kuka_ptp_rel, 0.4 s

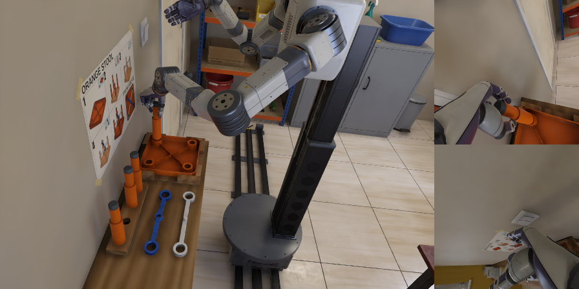R joints 26 32 -12 124 -105 56 -82, 505 -66 544, -3 99 14, 90 8 -43, 96, tips 15 -12 123, 21 106 124, 4 106 125, -13 107 122, -28 104 102. L joints 53 34 -73 90 54 -49 10, 576 74 181, -1 1 -100, -71 70 1, 34, tips 15 -22 124, 23 -71 125, 6 -71 125, -10 -41 62, -22 -40 56. Torso joints 887. Base. Camera 347 1073 839, -2 -78 -62, -99 -5 10

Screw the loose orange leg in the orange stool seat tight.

L: PTP_REL {A1 -7.32, A2 -8.29, A3 6.28, A4 4.24, A5 -31.78, A6 -26.26, A7 47.45}
L: GRIP(34.2)
L: SET_ring({ring_x 0.1, ring_y -0.3, ring_z 1.4})
L: SET_little({little_x -0.6, little_y -0.1, little_z 1.5})
